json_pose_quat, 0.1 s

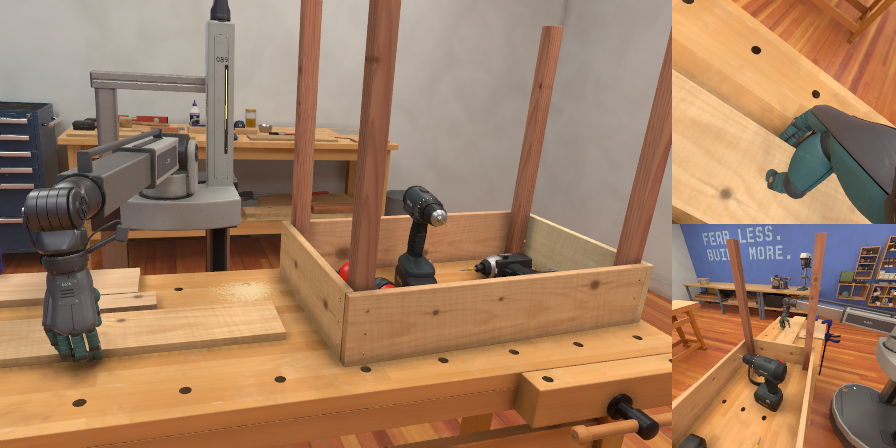R 832 -122 32, -52 12 -85, 86 1 -52, 49, tips 15 18 122, 21 81 123, 5 81 124, -13 81 120, -28 80 107. Camera 1711 -1 508, -91 30 -30, 30 95 7
{"arm": {"position": [0.832, -0.122, 0.032], "rotation": [0.231, -0.689, -0.671, 0.149], "gripper": 0.049, "thumb": [0.015, 0.018, 0.122], "index": [0.021, 0.081, 0.123], "middle": [0.005, 0.081, 0.124], "ring": [-0.013, 0.081, 0.120], "little": [-0.028, 0.080, 0.107]}}

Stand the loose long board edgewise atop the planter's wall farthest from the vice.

{"arm": {"position": [0.821, -0.126, 0.031], "rotation": [0.239, -0.688, -0.668, 0.153], "gripper": 0.048, "index": [0.021, 0.079, 0.123], "middle": [0.004, 0.083, 0.124], "ring": [-0.012, 0.079, 0.120]}}
